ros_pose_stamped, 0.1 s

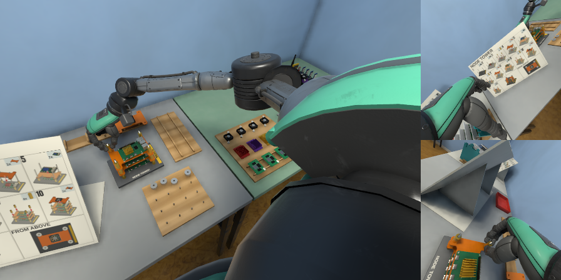R 585 -139 101, 4 6 -100, 48 87 7, 4, tips 16 36 124, 24 55 125, 7 55 125, -10 42 59, -21 41 54. L 383 372 313, 0 0 -100, -88 48 0, 96, tips 15 12 123, 21 -106 124, 4 -106 125, -13 -107 122, -28 -104 102. Base. Head -46 46. Camera 74 -58 593, 45 -50 -74, -72 -70 3
right_pose: {position: {x: 0.5848, y: -0.1388, z: 0.1007}, orientation: {x: 0.251, y: 0.967, z: 0.034, w: 0.011}}
right_gripper: {position: 0.0038}
right_thumb: {thumb_x: 0.0156, thumb_y: 0.0362, thumb_z: 0.1239}
right_index: {index_x: 0.0238, index_y: 0.0546, index_z: 0.1252}
right_middle: {middle_x: 0.0066, middle_y: 0.0554, middle_z: 0.1247}
right_ring: {ring_x: -0.0098, ring_y: 0.0423, ring_z: 0.0590}
right_little: {little_x: -0.0213, little_y: 0.0406, little_z: 0.0538}
left_pose: {position: {x: 0.3833, y: 0.3716, z: 0.3133}, orientation: {x: 0.512, y: -0.859, z: -0.001, w: 0.000}}
left_gripper: {position: 0.0960}
left_thumb: {thumb_x: 0.0151, thumb_y: 0.0120, thumb_z: 0.1231}
left_index: {index_x: 0.0211, index_y: -0.1057, index_z: 0.1242}
left_middle: {middle_x: 0.0040, middle_y: -0.1062, middle_z: 0.1253}
left_ring: {ring_x: -0.0125, ring_y: -0.1069, ring_z: 0.1215}
left_little: {little_x: -0.0281, little_y: -0.1044, little_z: 0.1022}
base: {forward: 0.0000, left: 0.0000, turn_left: 0.000}
head: {pan: -0.799, tilt: 0.804}

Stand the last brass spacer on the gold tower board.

right_pose: {position: {x: 0.5842, y: -0.1384, z: 0.0978}, orientation: {x: 0.251, y: 0.967, z: 0.034, w: 0.011}}
right_gripper: {position: 0.0000}
right_thumb: {thumb_x: 0.0155, thumb_y: 0.0397, thumb_z: 0.1228}
right_index: {index_x: 0.0235, index_y: 0.0526, index_z: 0.1244}
right_middle: {middle_x: 0.0062, middle_y: 0.0527, middle_z: 0.1242}
right_little: {little_x: -0.0209, little_y: 0.0406, little_z: 0.0539}
left_pose: {position: {x: 0.3831, y: 0.3716, z: 0.3134}, orientation: {x: 0.512, y: -0.859, z: -0.001, w: 0.000}}
